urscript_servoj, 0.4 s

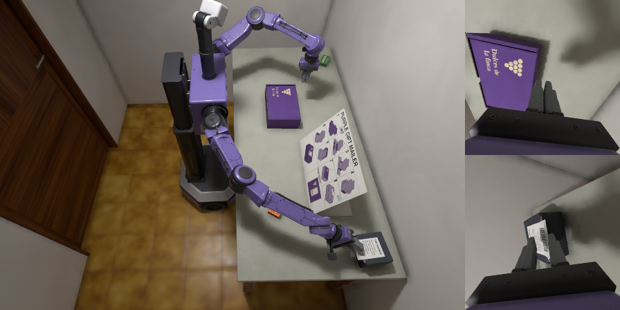R joints 100 74 63 49 -55 -27 -114, 616 -760 93, 79 -30 -54, -57 -4 -82, 26. L joints 124 25 58 77 -19 -98 -24, 562 128 164, -6 -11 -99, 100 -6 -6, 7. Torso joints 619. Base. Camera 123 -993 1193, 2 53 -85, 100 -5 -1
servoj([1.7486, 1.2986, 1.1075, 0.8479, -0.9662, -0.4633, -1.9944]) # right
rq_move(184) # right
servoj([2.1619, 0.4450, 1.0062, 1.3357, -0.3364, -1.7186, -0.4150]) # left
rq_move(237) # left
set_torso([0.619])
set_base([0.000, 0.000, 0.0000])

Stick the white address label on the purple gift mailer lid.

servoj([1.7368, 1.2959, 1.1228, 0.8380, -0.9366, -0.4694, -2.0240]) # right
servoj([2.1625, 0.4456, 1.0062, 1.3366, -0.3365, -1.7185, -0.4147]) # left
rq_move(232) # left
set_base([0.000, 0.000, 0.0006])
